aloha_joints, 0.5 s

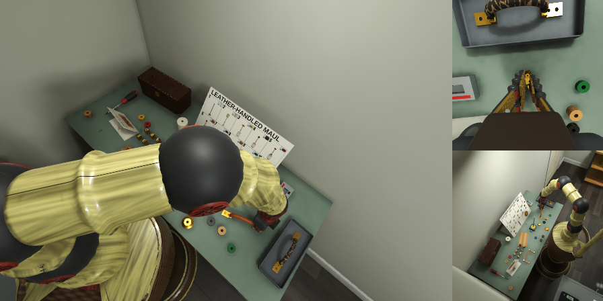R joints 64 13 61 79 -17 24 75, 235 -486 27, -7 -12 -99, -84 54 0, 10. Torso joints 238. Base. Camera 54 -276 886, 50 0 -87, 20 -97 12
[1.111, 0.219, 1.062, 1.382, -0.294, 0.415, 1.302, 0.07, 0.238, 0.000, 0.000, 0.000]

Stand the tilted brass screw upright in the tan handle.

[1.059, 0.165, 1.155, 1.344, -0.540, 0.419, 1.591, 0.06, 0.238, 0.000, 0.000, 0.000]
